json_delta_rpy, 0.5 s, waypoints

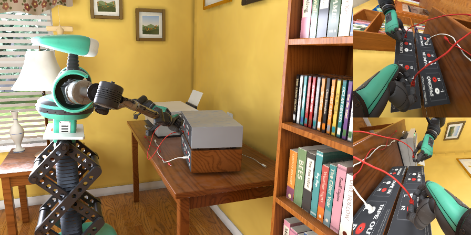R 563 -204 956, 77 0 -64, 17 96 20, 2, tips 18 34 107, 19 56 108, 7 45 63, -10 43 56, -22 41 51. L 565 36 945, 71 4 -70, -21 97 -15, 2, tips 17 -34 107, 19 -56 108, 6 -45 64, -10 -43 57, -22 -42 52. Base. Camera 47 -1669 1380, 30 93 -22, 95 -31 0

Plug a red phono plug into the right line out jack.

{"right": {"position": {"x": 11.0, "y": 0.0, "z": -9.5}, "rotation": {"roll": 0.0, "pitch": 0.3, "yaw": 1.7}, "grip": 0.00, "thumb": {"thumb_x": 0.3, "thumb_y": 8.8, "thumb_z": -4.8}, "index": {"index_x": 1.9, "index_y": -9.3, "index_z": -5.4}, "middle": {"middle_x": 0.0, "middle_y": -0.7, "middle_z": -0.3}, "ring": {"ring_x": -0.1, "ring_y": 0.3, "ring_z": -0.4}, "little": {"little_x": 0.6, "little_y": -0.5, "little_z": 0.4}}, "left": {"position": {"x": 0.1, "y": -0.1, "z": 0.0}, "grip": 0.00, "thumb": {"thumb_x": 0.3, "thumb_y": -4.8, "thumb_z": -2.0}, "index": {"index_x": 1.0, "index_y": 5.5, "index_z": -3.0}, "middle": {"middle_x": 0.0, "middle_y": 0.2, "middle_z": -0.3}, "ring": {"ring_x": -0.1, "ring_y": 0.0, "ring_z": 0.0}, "little": {"little_x": 0.7, "little_y": 0.2, "little_z": -0.7}}}
